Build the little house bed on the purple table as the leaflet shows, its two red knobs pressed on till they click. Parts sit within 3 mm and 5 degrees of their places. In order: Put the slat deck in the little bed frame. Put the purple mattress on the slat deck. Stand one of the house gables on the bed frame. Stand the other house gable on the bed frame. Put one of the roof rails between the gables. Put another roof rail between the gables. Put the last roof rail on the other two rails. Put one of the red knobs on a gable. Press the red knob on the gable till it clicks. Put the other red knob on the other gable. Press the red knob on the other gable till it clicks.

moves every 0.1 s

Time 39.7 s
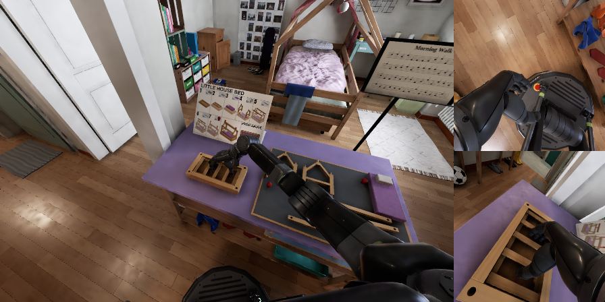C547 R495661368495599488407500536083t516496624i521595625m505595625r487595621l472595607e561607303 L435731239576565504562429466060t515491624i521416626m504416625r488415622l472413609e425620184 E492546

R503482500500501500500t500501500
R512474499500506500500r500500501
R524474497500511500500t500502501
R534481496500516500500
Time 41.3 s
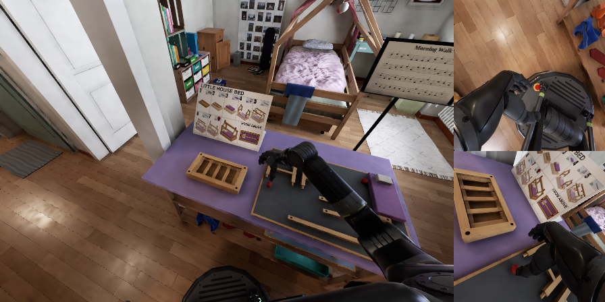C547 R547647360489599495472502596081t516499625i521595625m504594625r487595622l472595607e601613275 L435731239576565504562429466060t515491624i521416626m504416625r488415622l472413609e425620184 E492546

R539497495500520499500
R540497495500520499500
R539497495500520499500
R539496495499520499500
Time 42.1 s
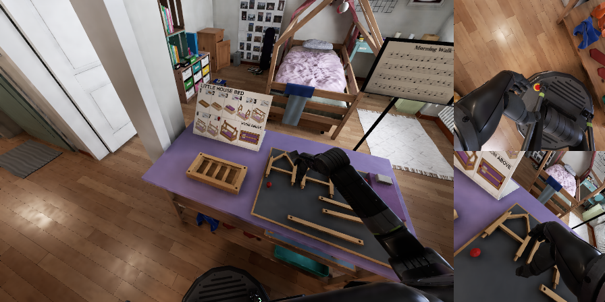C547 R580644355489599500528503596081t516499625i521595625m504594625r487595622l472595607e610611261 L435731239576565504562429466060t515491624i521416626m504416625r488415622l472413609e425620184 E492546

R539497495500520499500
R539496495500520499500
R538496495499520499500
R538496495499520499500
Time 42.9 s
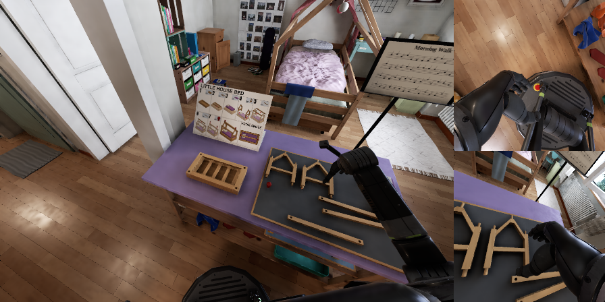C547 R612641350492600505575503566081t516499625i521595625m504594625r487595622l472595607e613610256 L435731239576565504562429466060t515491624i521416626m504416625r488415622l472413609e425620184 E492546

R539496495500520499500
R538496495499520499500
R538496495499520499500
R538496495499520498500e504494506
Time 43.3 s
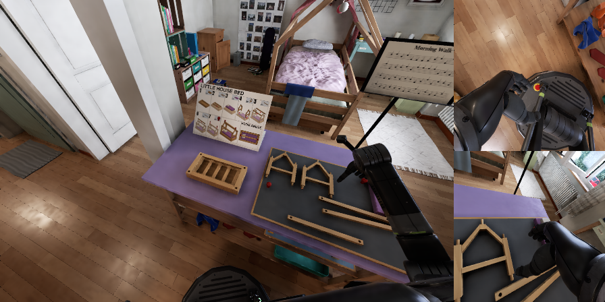C547 R628640348494600506591503542081t516499625i521595625m504594625r487595622l472595607e613609258 L435731239576565504562429466060t515491624i521416626m504416625r488415622l472413609e425620184 E492546

R538496495500520498500
R538495495500520499500
R539495494500520499500
R539495495499520499500
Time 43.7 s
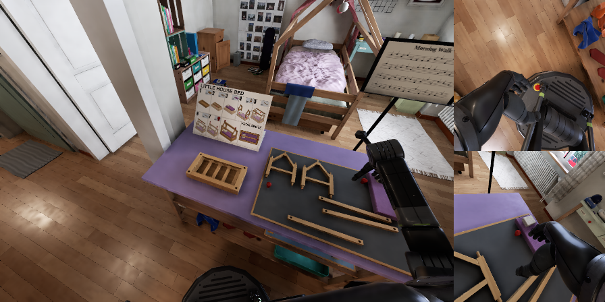C547 R644639346497600507599502515081t516499625i521595625m504594625r487595622l472595607e614607261 L435731239576565504562429466060t515491624i521416626m504416625r488415622l472413609e425620184 E492546

R538496495499520499500
R538496495499520499500
R539496494500520499500
R539497495500520499500
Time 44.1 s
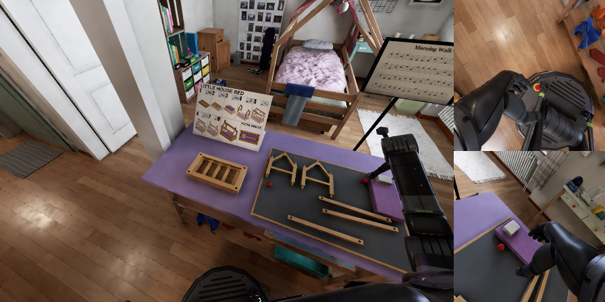C547 R661637343499600507599502487081t516499625i521595625m504594625r487595622l472595607e615603268 L435731239576565504562429466060t515491624i521416626m504416625r488415622l472413609e425620184 E492546

R536502495500519498500
R530516496499517498500
R522529498499512499500
R511530500500506499500
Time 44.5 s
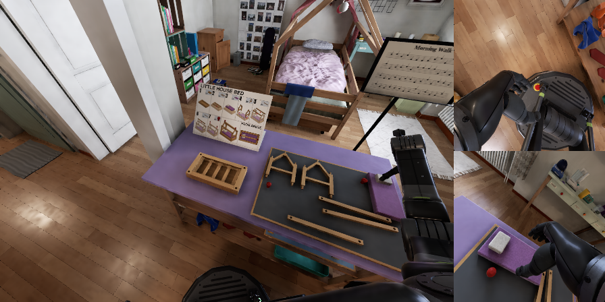C547 R674643341502600506593500464081t516499625i521595625m504594625r487595622l472595607e613599276 L435731239576565504562429466060t515491624i521416626m504416625r488415622l472413609e425620184 E492546

R503523500500502499500
R499513500
hold
hold
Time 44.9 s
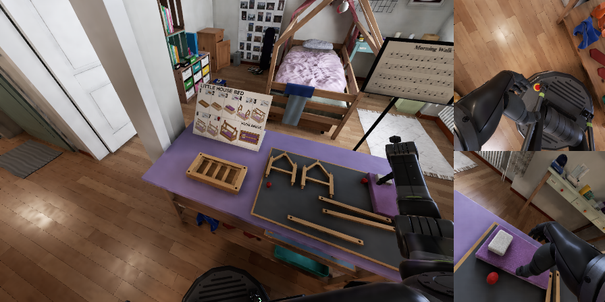C547 R675650341503600506593500463081t516499625i521595625m504594625r487595622l472595607e612600278 L435731239576565504562429466060t515491624i521416626m504416625r488415622l472413609e425620184 E492546

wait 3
R498499501
hold
R498499501
hold
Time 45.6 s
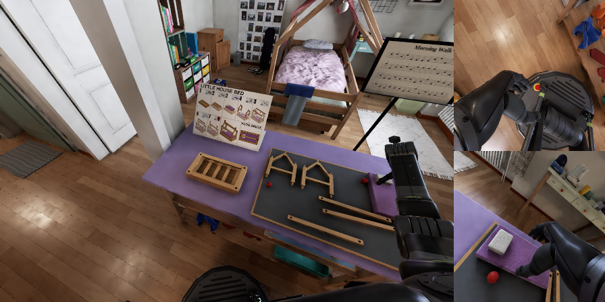C547 R674650341503600506593500463081t516499625i521595625m504594625r487595622l472595607e612601277 L435731239576565504562429466060t515491624i521416626m504416625r488415622l472413609e425620184 E492546

hold
hold
Rt497485497i501506499m500513499r500511498l500508496
Ri501508499m500515499r500512498
Rm500513499r500511498l499508496
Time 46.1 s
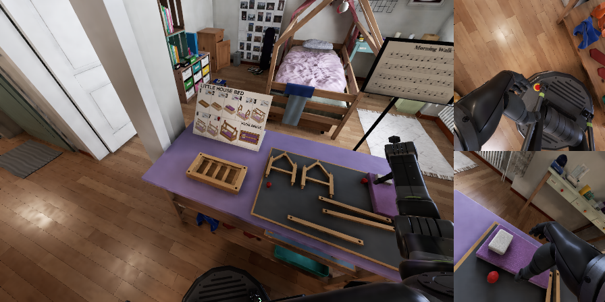C547 R674650341503600506593500463096t513486622i521601625m504607625r487606620l472601604e612601277 L435731239576565504562429466060t515491624i521416626m504416625r488415622l472413609e425620184 E492546

Ri500506499m500509499r500507499l498507496
Ri500505499m500507500r499505499l498506496
Ri500505499r499505500
Ri500505498m500502500
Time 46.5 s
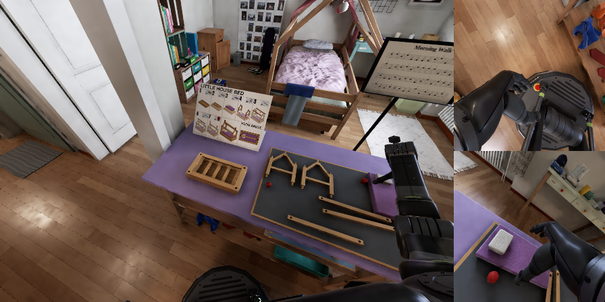C547 R674650341503600506593500463096t513484621i522608623m504615624r487613619l471605602e612601277 L435731239576565504562429466060t515491624i521416626m504416625r488415622l472413609e425620184 E492546

Ri500506498r500502500
hold
hold
R499506501
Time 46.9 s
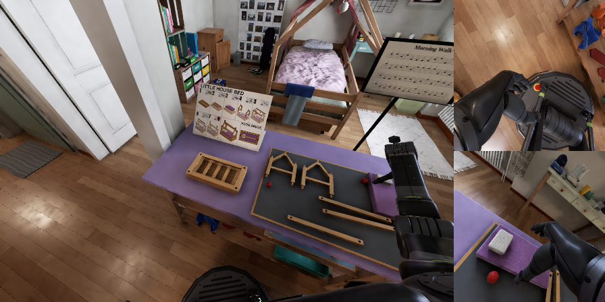C547 R674650341503600506593500463096t513484621i522613621m504615624r487614619l471605602e612601277 L435731239576565504562429466060t515491624i521416626m504416625r488415622l472413609e425620184 E492546

R499514502500501500500
R498520501
R499520501
R499518501
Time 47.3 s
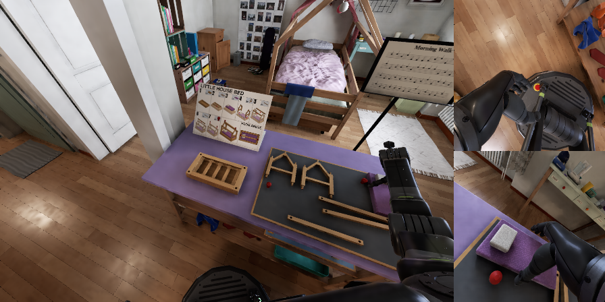C547 R674658341502600506593500462096t513484621i522613621m504615624r487614619l471605602e610601279 L435731239576565504562429466060t515491624i521416626m504416625r488415622l472413609e425620184 E492546

R499513501
R499507501
R499502500
hold
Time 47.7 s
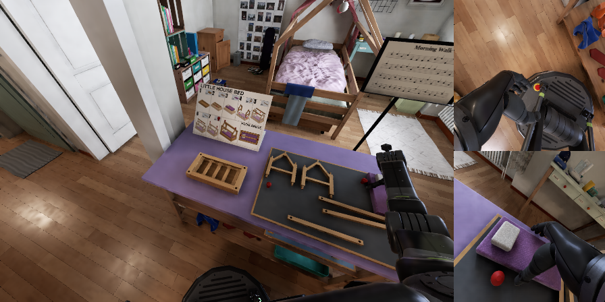C547 R674661341503600506593500462096t513484621i522613621m504615624r487614619l471605602e609602280 L435731239576565504562429466060t515491624i521416626m504416625r488415622l472413609e425620184 E492546

hold
hold
Rt501509503i500491503m500488502r501491502
Rt502512503
Ri500491503m500489501r501491502
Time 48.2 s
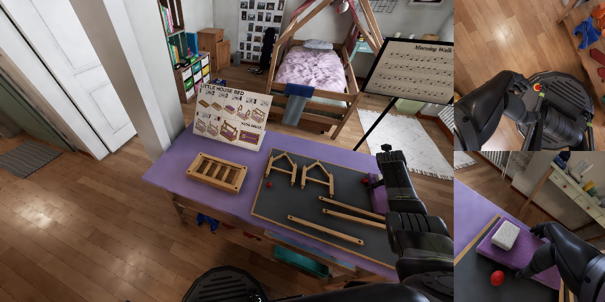C547 R674661341503600506592500462096t514492624i522606624m504605626r487606621l471605602e609602280 L435731239576565504562429466060t515491624i521416626m504416625r488415622l472413609e425620184 E492546

Rt501507501i499492502m500494500r500495501
Rt501504500i499489502m500493499
Rt501504501i499490502m500492499r500496500
Rt502508502m501491500
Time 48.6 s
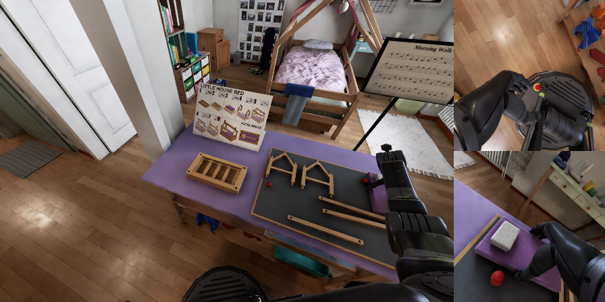C547 R674661341503600506593500462096t515488622i521600625m504600625r488601622l471605602e609602280 L435731239576565504562429466060t515491624i521416626m504416625r488415622l472413609e425620184 E492546

Rt503515503m501491499r500499500
Rt503519504m501492500r500501500
Rt503524504
hold
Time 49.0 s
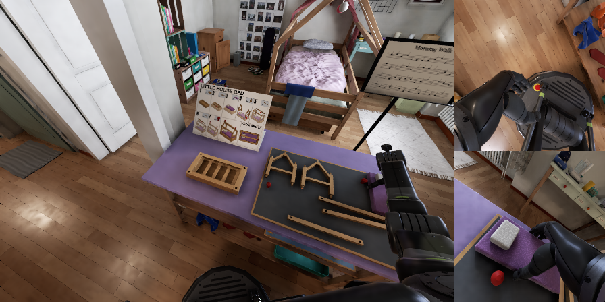C547 R674661341503600506593500462096t519491624i521602625m504601625r487601622l471605602e609602280 L435731239576565504562429466060t515491624i521416626m504416625r488415622l472413609e425620184 E492546

hold
hold
R499492501t498505501m500498501
R499486501t497508502m500497502
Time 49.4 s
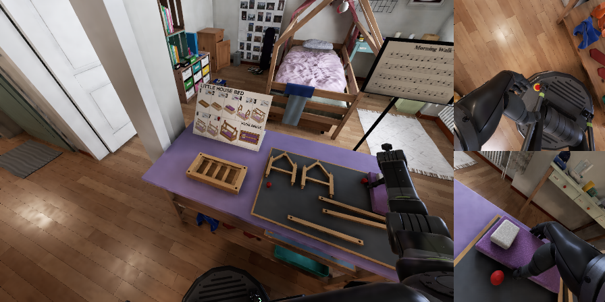C547 R674659341503600506593500462096t519490623i521602624m504602625r487602622l471606602e609602280 L435731239576565504562429466060t515491624i521416626m504416625r488415622l472413609e425620184 E492546

R500480501t496510502m500495502
R499478501t497513503m500494502e508495493
R499472501t498516503m500493500
R499468500500500500500t499519503m500492499
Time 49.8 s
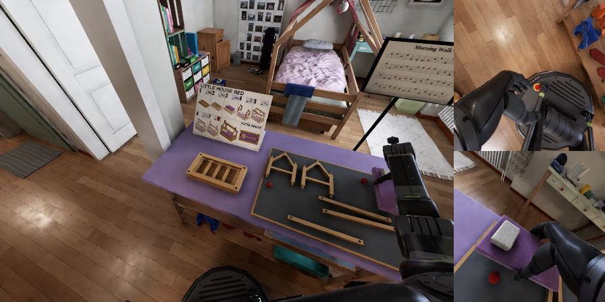C547 R674650341503600506593500462096t515490624i521602625m504601626r487602622l471606601e612600278 L435731239576565504562429466060t515491624i521416626m504416625r488415622l472413609e425620184 E492546

R499465500
R499464500
R499470501
R500479501
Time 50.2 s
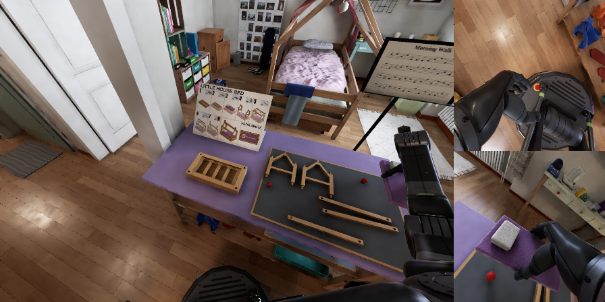C547 R674637341503600507593500462096t515491624i521602624m504602625r487602622l471606601e615598276 L435731239576565504562429466060t515491624i521416626m504416625r488415622l472413609e425620184 E492546

R499490501
R499496501
hold
hold
B502503500
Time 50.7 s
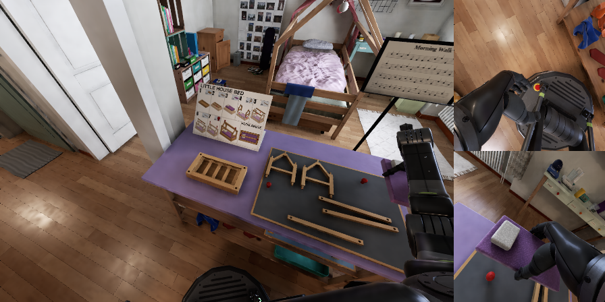C547 R674636341503600506593500462096t515491624i521602624m504602625r487602622l471606601e615597277 L435731239576565504562429466060t515491624i521416626m504416625r488415622l472413609e425620184 E492546

B507512500
B514524500
B520536499
B526545499
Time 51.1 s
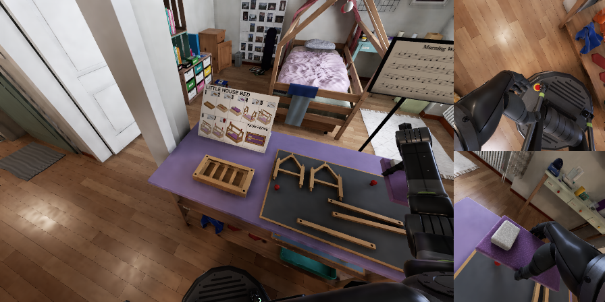C547 R673636342502600506593500462096t515491624i521602624m504602625r487602622l471606601e616597276 L433731240576565504562429466060t515491624i521416626m504416625r488415622l472413609e425620184 E492546

B529551499
B530554499
B529551499
B526546499
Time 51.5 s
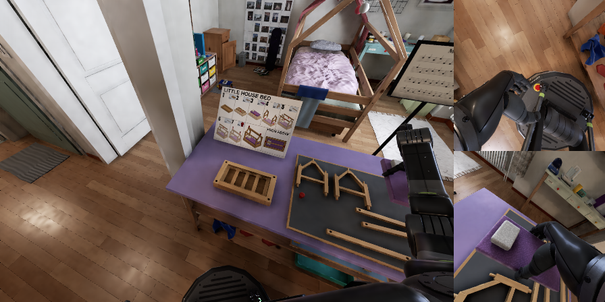C547 R675635341503600506593500462096t515491624i521602624m504602625r487602622l471607601e619597275 L435732239576564504562429466060t515491624i521416626m504416625r488415622l472413609e428620183 E492546

B522538499
B516528499
B509515500
hold
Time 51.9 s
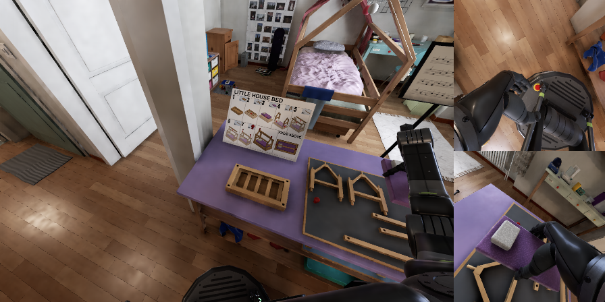C547 R675635341503600506593499462096t515491624i521602624m504602625r487602622l471607601e618597276 L436732239577564504561429466060t515491624i521416626m504416625r488415622l472413609e427620183 E492546

hold
hold
hold
hold
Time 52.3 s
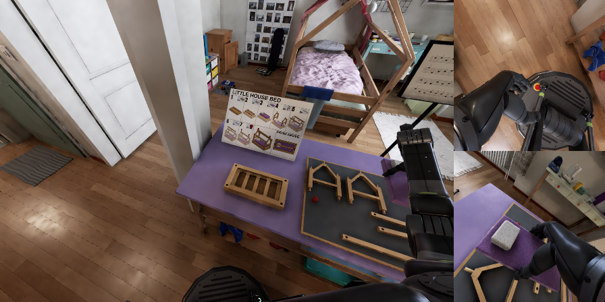C547 R674636341502600506593500462096t515491624i521602624m504602625r487602622l471607601e615597277 L434731239576565504562429466060t515491624i521416626m504416625r488415622l472413609e424620184 E492546

hold
hold
hold
hold
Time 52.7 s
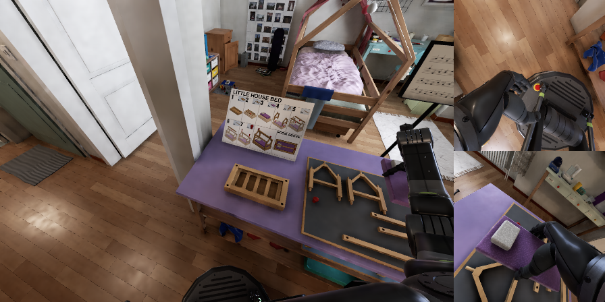C547 R674636341503600506593500462096t515491624i521602624m504602625r487602622l470607601e615597277 L435731239576565504562429466060t515491624i521416626m504416625r488415622l472413609e425620184 E492546

hold
hold
R490499502500497500500
R479500502500494500500
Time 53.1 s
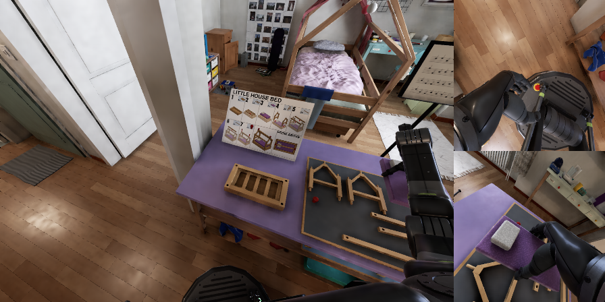C547 R672636341502600506593500464096t515491624i521602624m504602625r487602622l470607601e615597276 L435731239576565504562429466060t515491624i521416626m504416625r488415622l472413609e425620184 E492546

R464501503500489500500
R454502504500485500500
R446502505500483500500
R442502505499482500500
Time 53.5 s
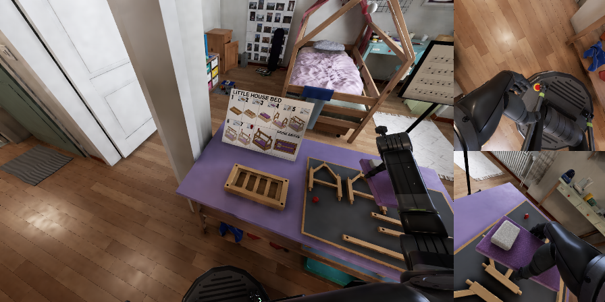C547 R653637343502600507599500484096t515491624i521602624m504602625r487602622l470607601e613605268 L435731239576565504562429466060t515491624i521416626m504416625r488415622l472413609e425620184 E492546

R442502506500482500500e494514484
R442503506500481500500
R441503506500481501500
R441502506499481501500
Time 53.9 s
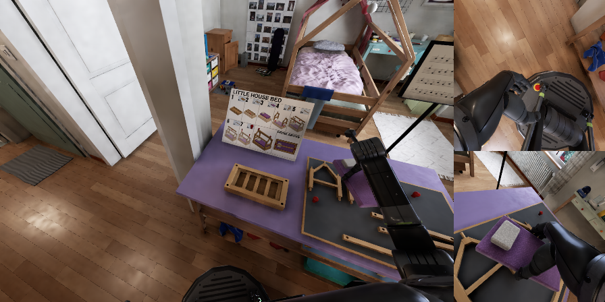C547 R630638345500600507599499510096t515491624i521602624m504602625r487602622l470607601e610610263 L435731239576565504562429466060t515491624i521416626m504416625r488415622l472413609e425620184 E492546

R442502506499482501500
R443502506500482500500e492507497
R442502506500481500500e492507499
R442502505500481500500e491507501
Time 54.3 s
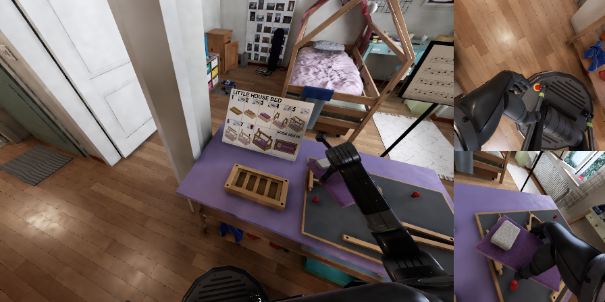C547 R607639347499600507593499536096t515491624i521602624m504602625r487602622l470607601e606614262 L435731239576565504562429466060t515491624i521416626m504416625r488415622l472413609e425620184 E492546

R442503505500482501500e489508504
R442502506500482501500
R441502506500481501500
R442503506500481500500
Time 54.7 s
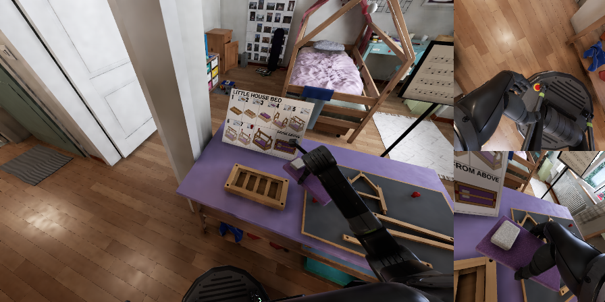C547 R583640348497600506581499559096t515491624i521602624m504602625r487602622l470607601e601617265 L435731239576565504562429466060t515491624i521416626m504416625r488415622l472413609e425620184 E492546

R443503506500481500500
R443503505500482500500
R443502505500482501500e483504514
R442502506500481501500
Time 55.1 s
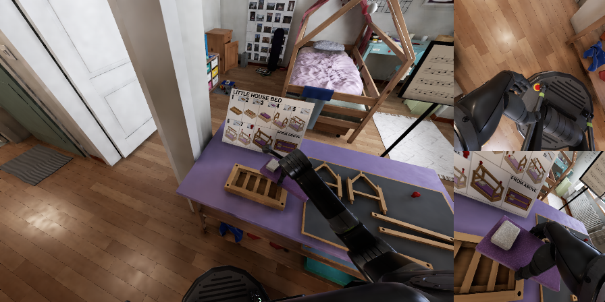C547 R560641350495600505563499577096t515491624i521602624m504602625r487602622l470607601e594620270 L435731239576565504562429466060t515491624i521416626m504416625r488415622l472413609e425620184 E492546

R442502506499481500500
R444504505499482500500
R449507505500484500500
R457511504500486501500
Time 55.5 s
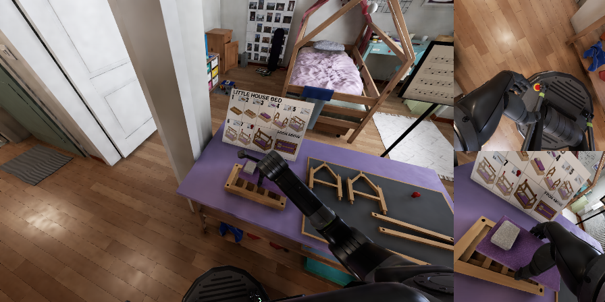C547 R539644352495600503543499590096t515491624i521602624m504602625r487602622l470607601e585622275 L435731239576565504562429466060t515491624i521416626m504416625r488415622l472413609e425620184 E492546

R473515503500491501500
R488517502
R498512501
hold
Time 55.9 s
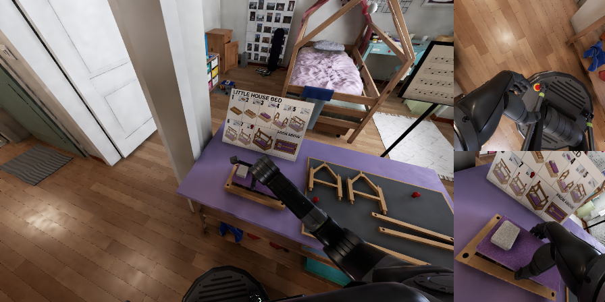C547 R534649352494600503538500593096t515491624i521602624m504602625r487602622l470607601e582623275 L435731239576565504562429466060t515491624i521416626m504416625r488415622l472413609e425620184 E492546

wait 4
R501500501
hold
R501500501
hold
hold
hold
R501503501500498500500
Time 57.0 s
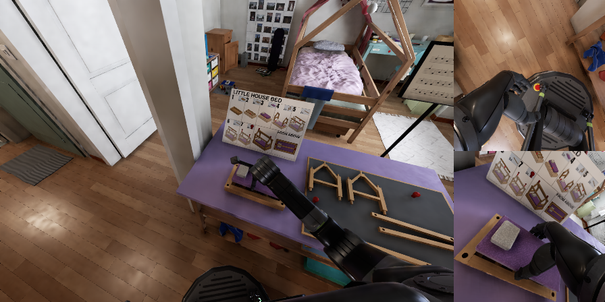C547 R534649352494600503538500593096t515491624i521602624m504602625r487602622l470607601e582623275 L435731239576565504562429466060t515491624i521416626m504416625r488415622l472413609e425620184 E492546

R502506502500497500500e507497500
R502507501
R502505502500499500500
hold
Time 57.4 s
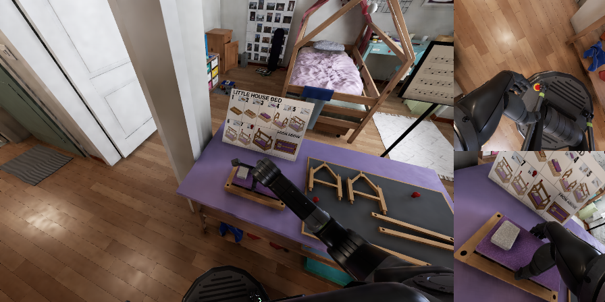C547 R534652353494600503535500594096t515491624i521602624m504602625r487602622l470607601e584623274 L435731239576565504562429466060t515491624i521416626m504416625r488415622l472413609e425620184 E492546

hold
hold
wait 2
R499502501
R499503501499500499500
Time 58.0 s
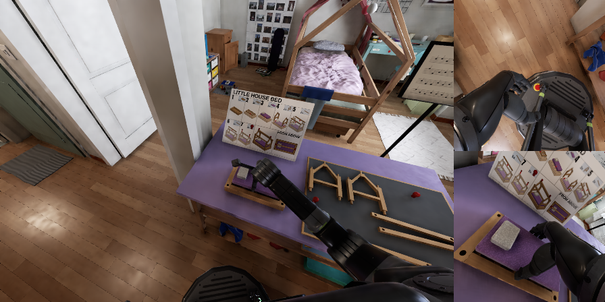C547 R534652353494600502535500594096t515491624i521602624m504602625r487602622l470607601e584623274 L435731239576565504562429466060t515491624i521416626m504416625r488415622l472413609e425620184 E492546

R499504501
R500504501
R500505501
R501505501
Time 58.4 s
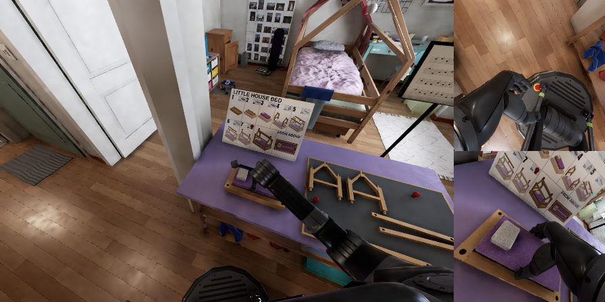C547 R534654353495600502535500594096t515491624i521602624m504602625r487602622l470607601e583623274 L435731239576565504562429466060t515491624i521416626m504416625r488415622l472413609e425620184 E492546

R500504501
R500504501
hold
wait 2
Rt496488495i501516494m500514498r499513496l498504497
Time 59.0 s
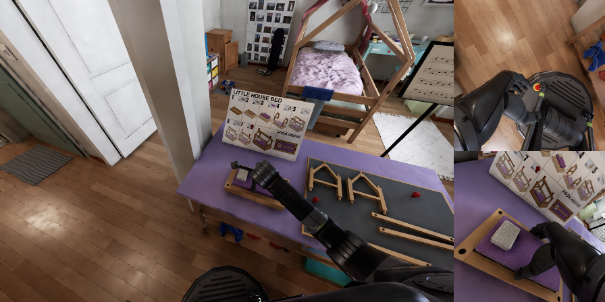C547 R534655353495600502535500594096t515491624i521602624m504602625r487602622l470607601e583623274 L435731239576565504562429466060t515491624i521416626m504416625r488415622l472413609e425620184 E492546

Rt495482492i502516494m500517496r498516495
Rt495481491i502516493m500517496r498516494l499504497
Rt499491496i501510494m500512497r499508497
Rt501502501i500503498m500505500r500503500
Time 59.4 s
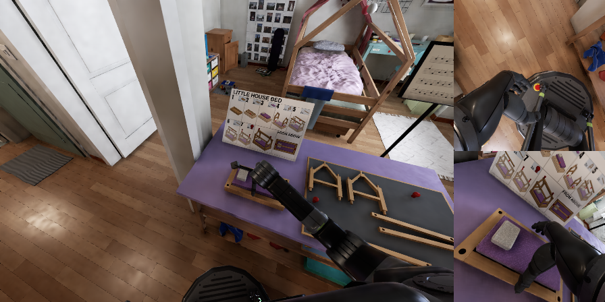C547 R534656353495600502535500594096t510473616i523620617m504620621r486620616l470609599e583623274 L435731239576565504562429466060t515491624i521416626m504416625r488415622l472413609e425620184 E492546

Rt502506504i500499501r501500501
Rt501506503
hold
hold
